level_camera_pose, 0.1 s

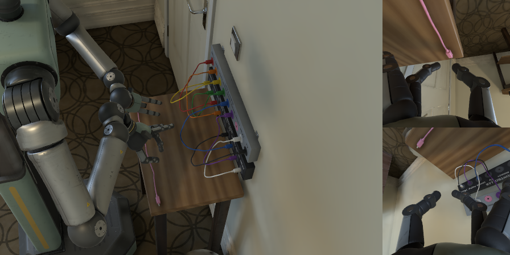R -60 1313 816, 58 81 -7, 32 -15 93, 21, tips 0 -20 144, 23 102 129, 0 19 146, -23 102 129. L -169 1486 1155, 13 83 55, -98 1 21, 23, tips 0 21 145, 23 -100 131, 0 -20 147, -23 -100 132. Base. Camera 1551, 3 82 58, 100 -4 0
R485828454558581493532485593021t500500500i500500500m500500500r500500500 L458871539513583555402501521023t500500500i500500500m500500500r500500500 B500500500

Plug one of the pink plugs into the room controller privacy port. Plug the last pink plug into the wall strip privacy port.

R482837448553584485546487588022 L458875539511582556402500520023i500497497r500496496
